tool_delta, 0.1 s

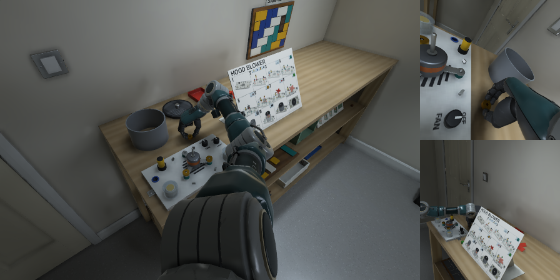R -85 579 650, -5 100 0, -99 -5 -15, 16, tips 15 32 124, 23 64 125, 6 62 125, -10 39 59, -21 39 53. Base. Head -83 43. Camera 1489, 0 68 73, 100 0 0

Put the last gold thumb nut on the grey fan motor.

R501501475500500500485t501511497i499493498m500495498r500501498l500501498 B500500500 E500500
